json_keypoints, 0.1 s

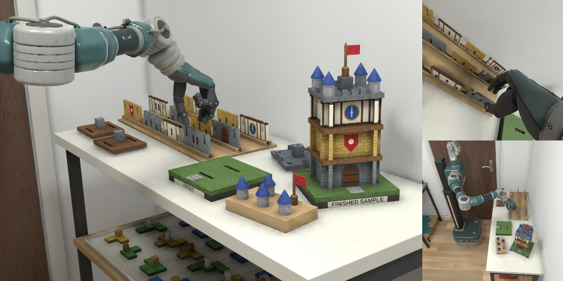R 614 -296 87, 0 0 -100, 100 -6 0, 27, tips 15 25 124, 24 66 125, 6 67 125, -10 40 66, -21 39 59. Base. Camera -111 -1461 438, 53 80 -28, 83 -56 -4
{"arm": {"points": [614.6, -296.1, 206.8, 591.1, -294.5, 86.8, 637.7, -297.1, 86.7], "thumb": [15.2, 25.0, 124.2], "index": [23.6, 66.3, 125.4], "middle": [5.9, 67.1, 125.1], "ring": [-10.1, 39.8, 66.3], "little": [-21.1, 38.7, 59.3]}, "base": [0.0, 0.0, 0.000]}

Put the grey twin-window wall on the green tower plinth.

{"arm": {"points": [613.8, -298.2, 193.5, 594.4, -296.8, 73.6, 632.5, -299.0, 73.5], "thumb": [15.2, 29.1, 124.4], "index": [23.6, 61.6, 125.5], "middle": [5.9, 62.9, 125.3], "ring": [-10.2, 40.0, 65.8], "little": [-20.8, 38.7, 59.3]}}
